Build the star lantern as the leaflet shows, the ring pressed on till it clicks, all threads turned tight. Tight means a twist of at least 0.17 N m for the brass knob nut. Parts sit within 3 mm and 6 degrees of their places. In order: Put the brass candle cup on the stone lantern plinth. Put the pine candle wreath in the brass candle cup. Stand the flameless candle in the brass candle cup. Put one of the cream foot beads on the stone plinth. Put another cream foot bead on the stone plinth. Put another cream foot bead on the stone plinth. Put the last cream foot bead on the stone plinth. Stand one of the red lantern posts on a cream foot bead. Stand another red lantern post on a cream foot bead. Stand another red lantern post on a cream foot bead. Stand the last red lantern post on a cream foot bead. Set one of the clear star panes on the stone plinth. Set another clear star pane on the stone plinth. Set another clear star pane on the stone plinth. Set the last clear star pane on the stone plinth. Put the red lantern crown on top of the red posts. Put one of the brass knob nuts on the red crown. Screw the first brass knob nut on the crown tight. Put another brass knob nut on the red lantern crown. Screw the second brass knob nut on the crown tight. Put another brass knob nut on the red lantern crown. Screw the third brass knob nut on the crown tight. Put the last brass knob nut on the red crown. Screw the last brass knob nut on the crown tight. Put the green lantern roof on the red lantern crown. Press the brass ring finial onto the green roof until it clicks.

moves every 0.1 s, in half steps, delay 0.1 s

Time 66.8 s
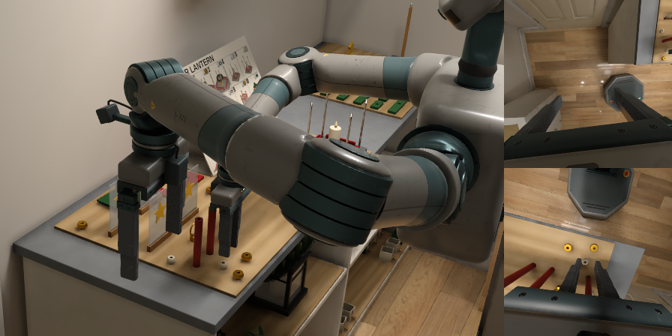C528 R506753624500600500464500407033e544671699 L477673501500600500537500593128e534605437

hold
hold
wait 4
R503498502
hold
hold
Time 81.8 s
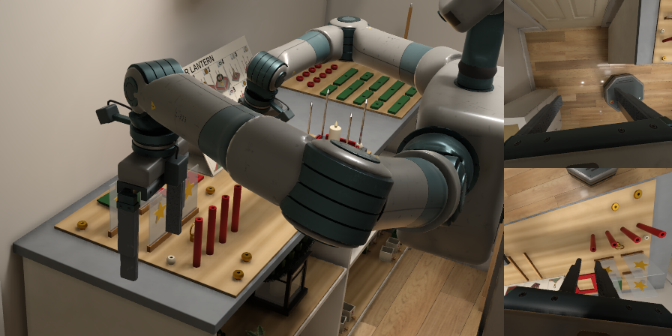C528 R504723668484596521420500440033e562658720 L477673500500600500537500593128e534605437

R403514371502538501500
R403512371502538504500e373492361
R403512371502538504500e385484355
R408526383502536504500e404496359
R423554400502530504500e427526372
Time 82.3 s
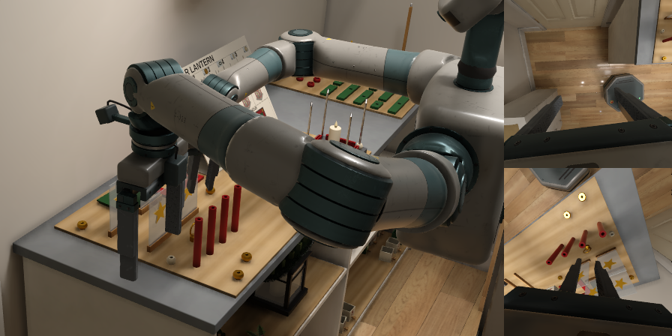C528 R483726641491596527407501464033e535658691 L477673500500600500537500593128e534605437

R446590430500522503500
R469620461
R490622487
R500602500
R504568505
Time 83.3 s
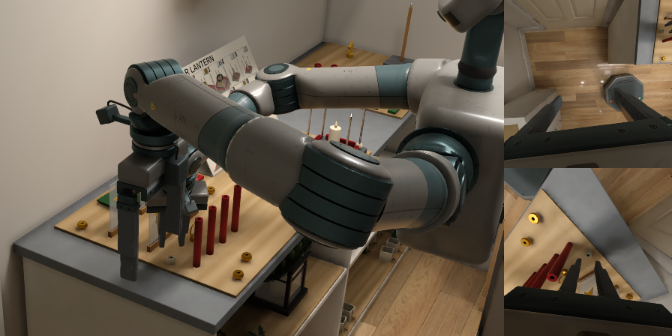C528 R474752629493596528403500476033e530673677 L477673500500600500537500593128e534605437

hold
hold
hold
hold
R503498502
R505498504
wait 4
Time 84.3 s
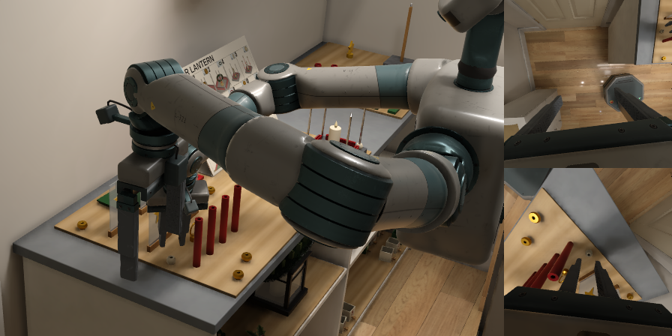C528 R474752629493596528403500476033e531673677 L477673500500600500537500593128e534605437

R503520502
R503540502502502501500
R503556502
R503554500
R502544501500500500500
R502532501
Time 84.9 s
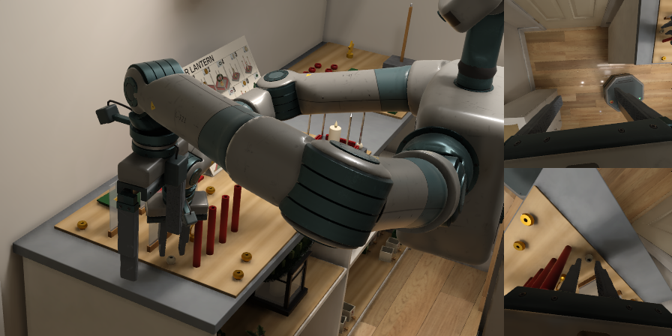C528 R474761630493596529403500477033e531679675 L477673500500600500537500593128e534605437

R503518502
hold
hold
R503498500
R503498500500500500484
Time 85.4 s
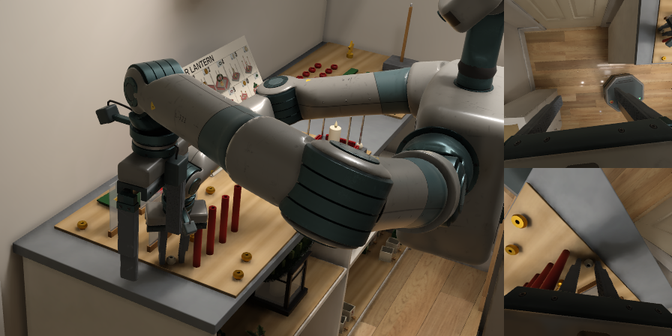C528 R474764630493596529403500476033e532680675 L477673500500600500537500593128e534605437

hold
hold
R502498501
hold
hold
R502466501
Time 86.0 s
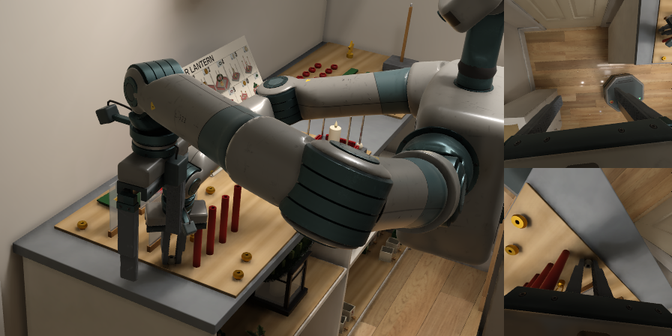C528 R474764630493596529403500476019e532680674 L477673500500600500537500593128e534605437

R503430500
R502382501
R506356505500498500500
R515344527500492500500e502406547
R531354552500482500500
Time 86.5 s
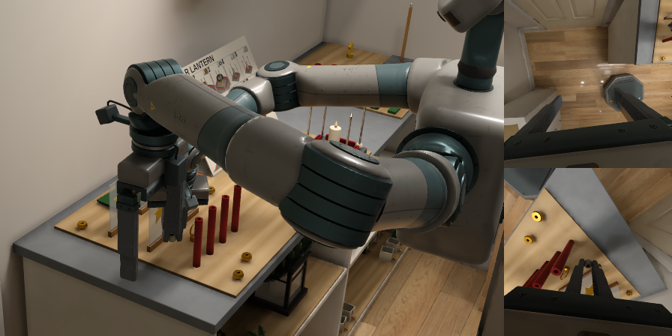C528 R475743630492596528403500475019e530668679 L477673500500600500537500593128e534605437

R551388591500470500500
R567426618501458498500
R579458640501450498500
R584476646501446498500
R585482648500446497500
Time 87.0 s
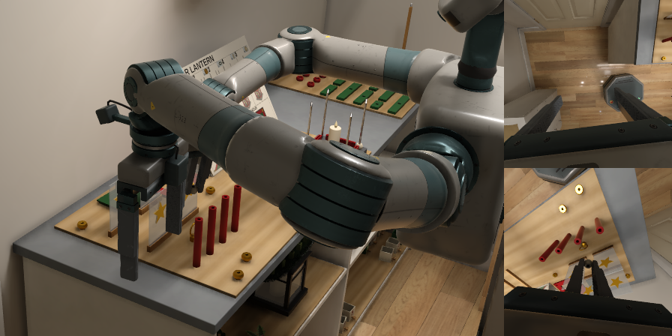C528 R487727653484595526414500448019e546656706 L477673501500600500537500593128e534605437

R584484646498446499500e651474635
R582482645500448500500
R585484645500448500500
R585482645501448498500
R587484646501446498500e688486581
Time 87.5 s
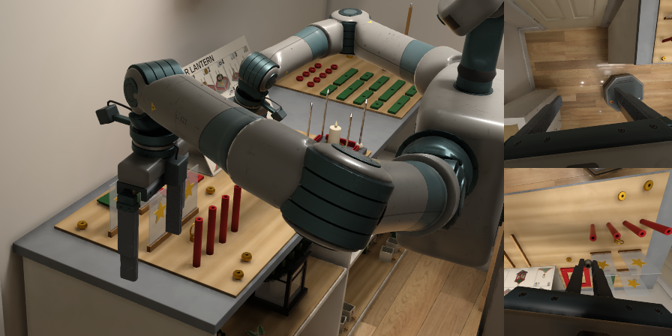C528 R506723686476595517443500418019e580652731 L477673500500600500537500593128e534607437

R585484645501446498500e686482564
R585484645500446500500e684482547
R585486645500446500500
R585482645500446500500
R585482645500446500500
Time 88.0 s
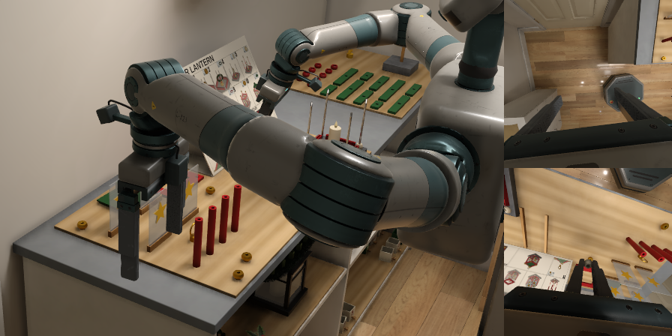C528 R521721713472596507474500403019e619649741 L477673501500600500537500593128e534606437

R585482645500446500500
R586484643502446501500
R586482643502446501500
R586484643502446501500
R588482644503444500500
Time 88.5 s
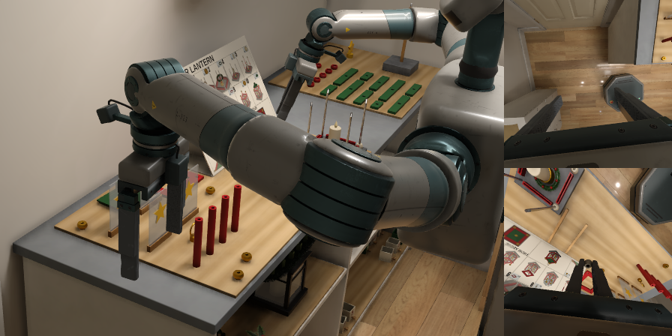C528 R539717743471595496512499401019e643649740 L477673501500600500537500593128e534606437

R588484644503444500500
R587482642503444500500
R587482642500446500500
R587482642500446500500e474494505
R584484636500448500500e454494510
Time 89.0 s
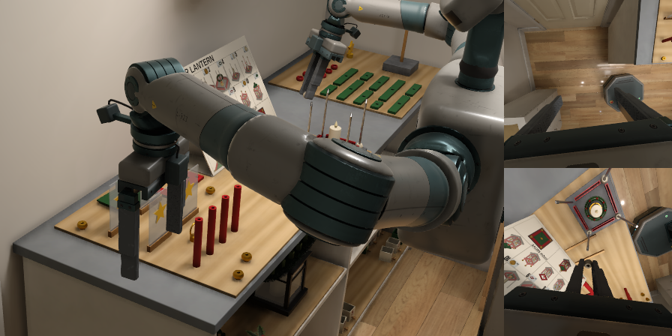C528 R557714773474595484549499413019e647649740 L477673501500600500537500593128e534605437

R580486628503450500500e433492511 Le498496503
R571496611503456500500
R559506594504462498500
R539516564504474498500
R523520533
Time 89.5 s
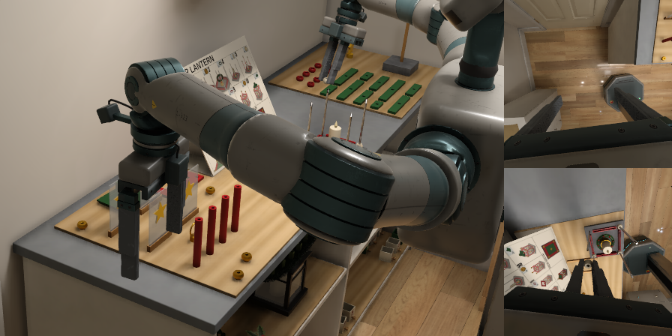C528 R571714796479595477573500431019e633648741 L477673501500600500537500593128e534605437

R509520512
R504518501501498498500
R501512498
R500506497
hold
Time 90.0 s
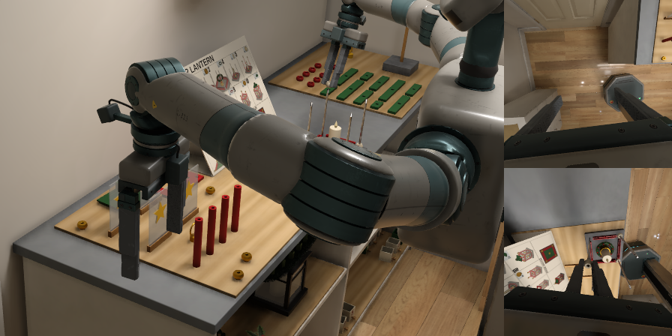C528 R572718798480595477574500433019e631650741 L477673501500600500537500593128e534605437

hold
hold
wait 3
R501496496
hold
hold
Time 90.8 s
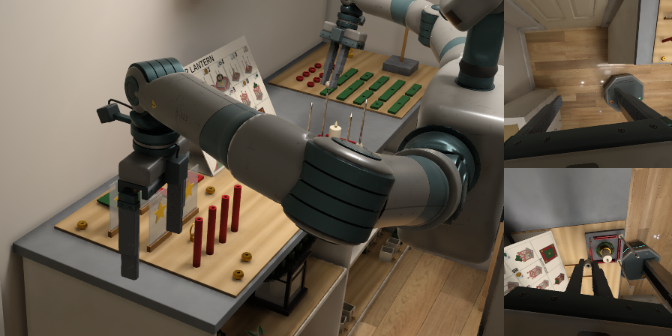C528 R571718798480595478574500433019e631650741 L477673501500600500537500593128e534605437

R501498496
hold
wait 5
R502500497
hold
hold
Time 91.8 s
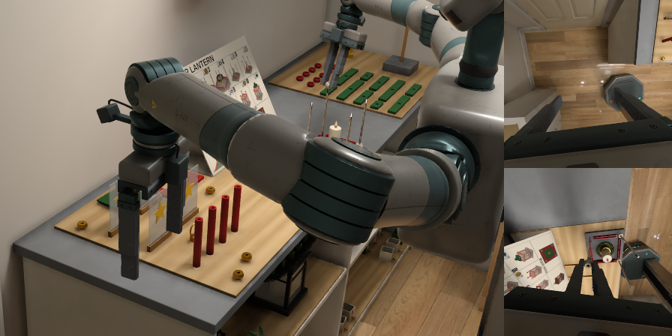C528 R571718797480595478574500433019e632650741 L477673501500600500537500593128e534605437

R501502498
R501506498
R501510498
R501510498
R502506497
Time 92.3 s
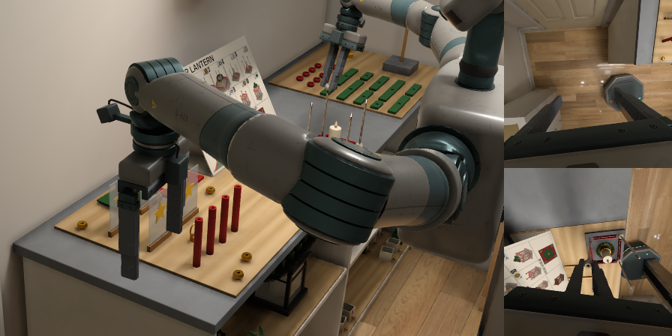C528 R571720798480595478574500433019e631650741 L477673501500600500537500593128e534605437

hold
hold
hold
R501520498
R501544498
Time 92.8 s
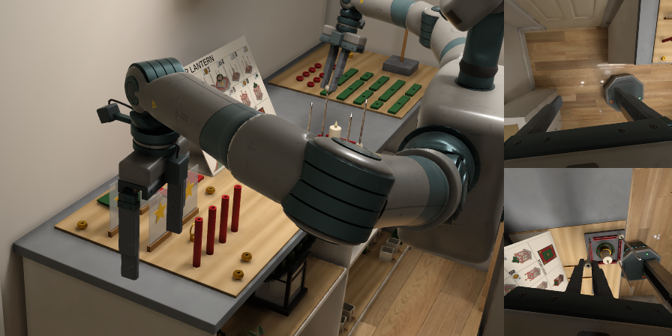C528 R571721797480595478574500433019e631651741 L477673501500600500537500593128e534605437

R501568498
R501580498
R501584498
R502586497
R502586497
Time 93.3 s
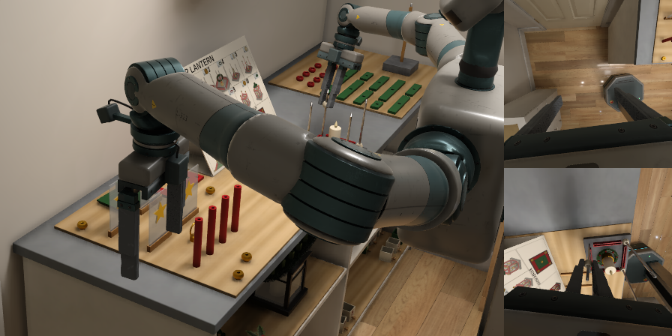C528 R571737798480595477574499433019e628657741 L477673501500600500537500593128e534605437

R502584497
R501574498
R501560498
R501544498
R501528498
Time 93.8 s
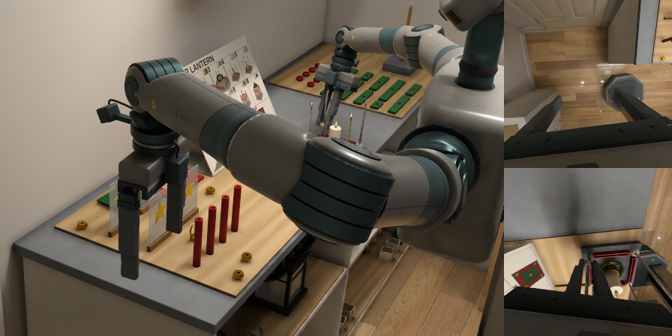C528 R571752797480595477574499433019e623664740 L477673501500600500537500593128e534605437

R500514497
hold
hold
hold
R502496497502500501509
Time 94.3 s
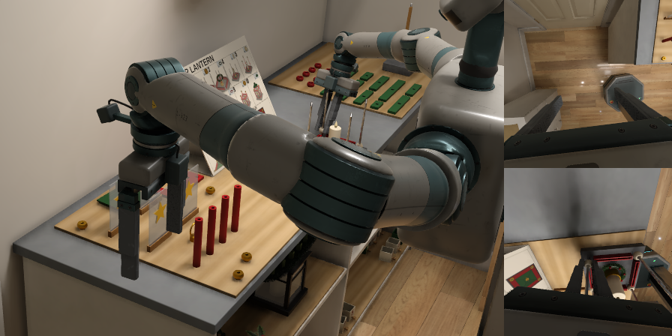C528 R571754797480595478574500433019e622665740 L477673501500600500537500593128e534605437

hold
R502492497
R501468498500500500500
R500434500
R501392498
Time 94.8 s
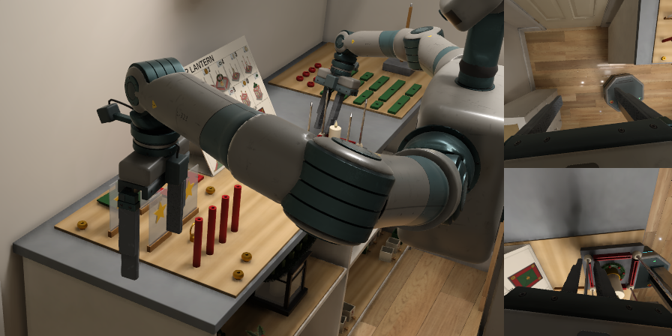C528 R571750797480595478574500433028e625663741 L477673501500600500537500593128e534605437

R502360497e534434509
R502340497
R501336493
R493350477501510498500
R479374456501520498500
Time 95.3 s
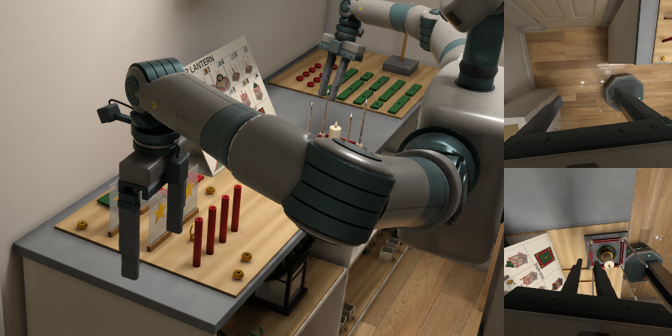C528 R571720797480596479574500432028e633650741 L477673501500600500537500593128e534605437

R465422425502534497500
R453466400504546495500
R444498380503554492500
R436512367503562492505
R431518358502564494500
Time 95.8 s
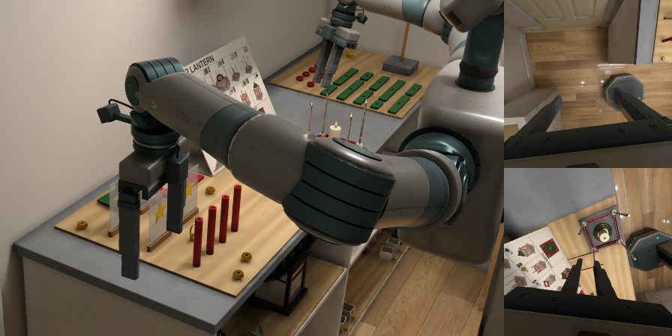C528 R560712775479597490544501410033e647648739 L477673501500600500537500593128e534605437

R430520352502568494500
R429518351501568493500
R431518350499568492500e457498510
R431518350499568492500e432496513
R433518352497568490500e415494512 Le499496502
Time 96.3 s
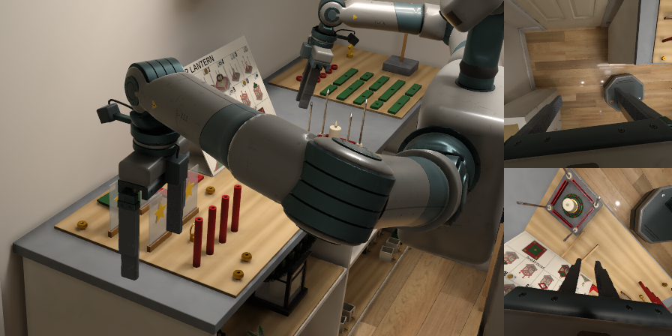C528 R547716748482598501502501400033e643648740 L477673501500600500537500593128e534605437

R433518352496568492500e396496510
R435518353496568492500
R435516353496568492500
R436518351495568491500
R434518350493568492500e349504486
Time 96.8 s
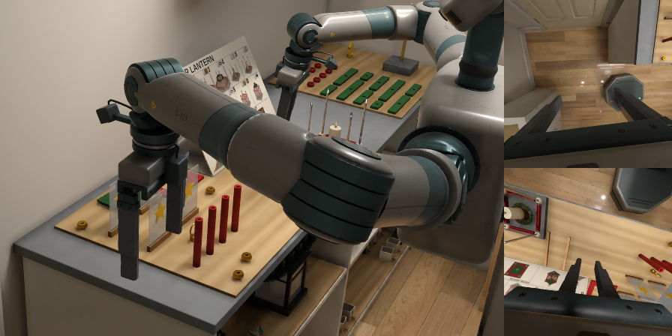C528 R532720717490599505456501410033e619648741 L477673501500600500537500593128e534605437

R434518350493570492500e345502478
R434518350493570492500e343504467
R435516348492568494500e348510458
R436516351492566494500e356516451
R438516358491564495500e363516444 Le496500502
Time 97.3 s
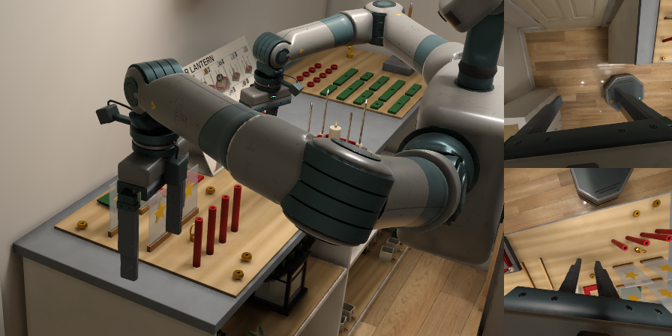C528 R518724686498600504419501441033e588649735 L477673501500600500537500593128e534605437

R449514379492556497500
R461510406494542498500
R477504442496528499500
hold
hold
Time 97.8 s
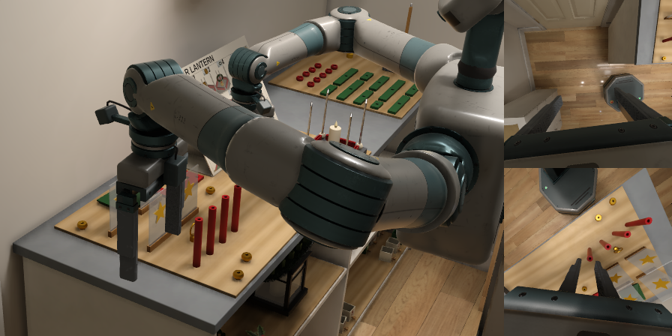C528 R510726668501600500406501467033e571651726 L477673500500600500537500593128e534606437

hold
hold
hold
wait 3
R503500502
R504500505
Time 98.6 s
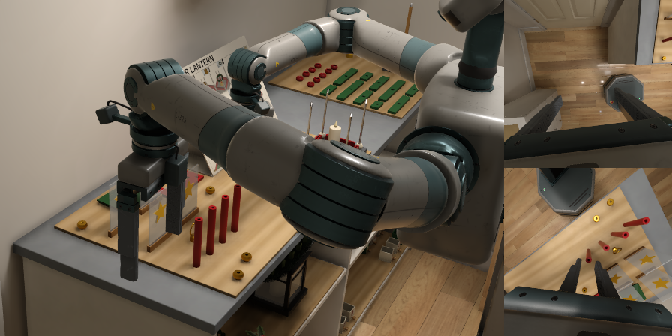C528 R510726668501600500405500468033e571652727 L477673500500600500537500593128e534606437

hold
hold
hold
hold
R501524498
R500548497
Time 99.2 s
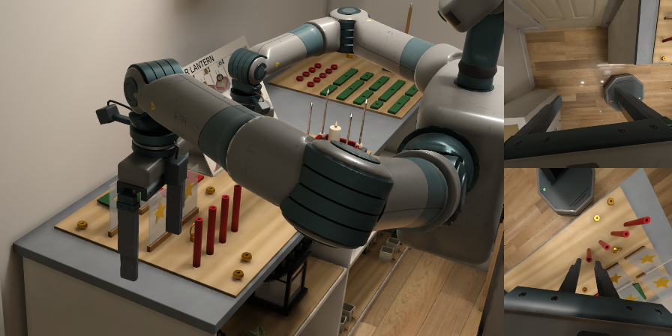C528 R510727668500600500405500468033e571652727 L477673500500600500537500593128e534606437

R500568497
R500570500500500503500
R502560501
R503544500
hold
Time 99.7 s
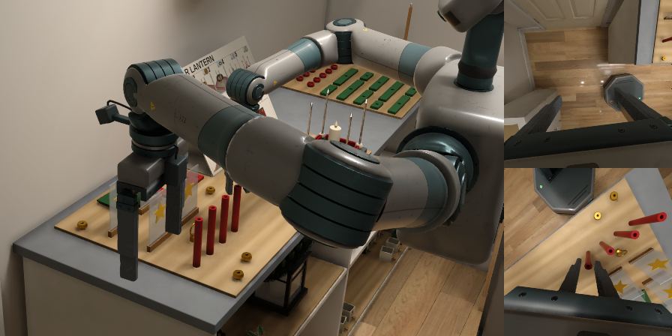C528 R510740668500600500405500468033e571660726 L477673500500600500537500593128e534606437

R503510500
hold
hold
hold
R502498501500500500480
hold
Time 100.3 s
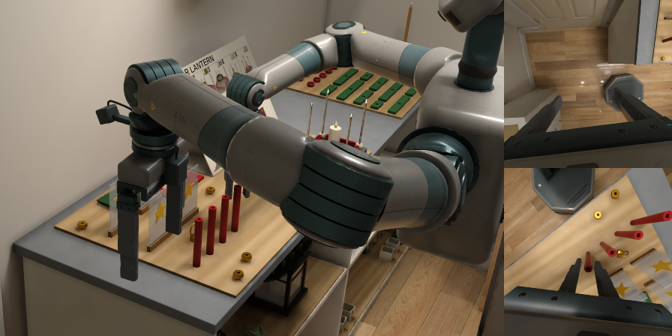C528 R510741668500600500405500468033e571660726 L477673500500600500537500593128e534606437

hold
hold
hold
R503498500500500500495
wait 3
R503474502e499482502
R505450504e500470503
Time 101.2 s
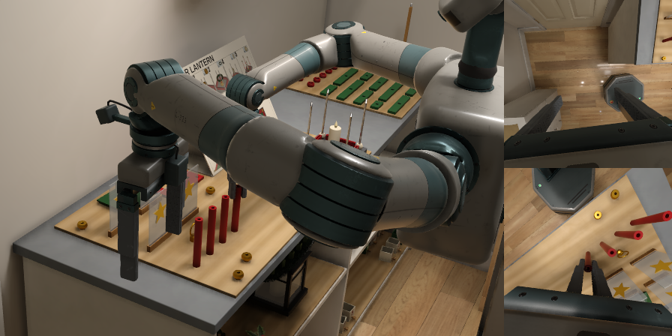C528 R509740668500600500405500468017e571660726 L477673500500600500537500593128e534606437

R508428509e507460508
R516422515e516458512
R529420531e536458523
R542418550e555454533
R565426576
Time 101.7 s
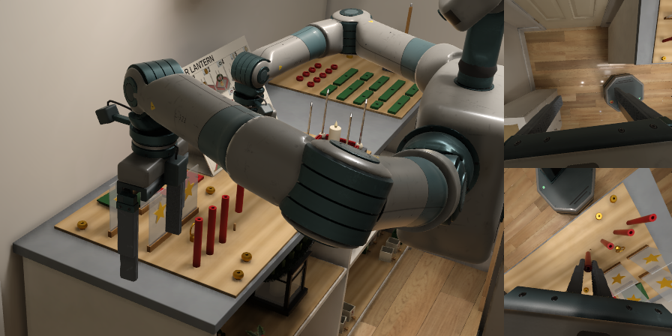C528 R513725672500600500405500468017e576651729 L477673500500600500537500593128e534605437

R583436598
R597442613
R603448618
R603452621e651482537
R603454621e647482526
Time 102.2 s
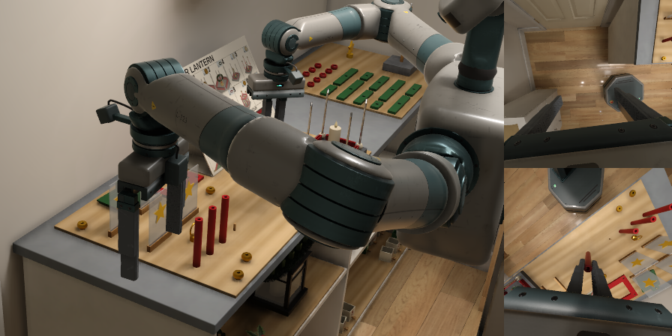C528 R531713694499600500405499468017e604646739 L477673501500600500537500593128e534606437

R602452620
R603452618
R603452618501502498500
R603452618
R602452620
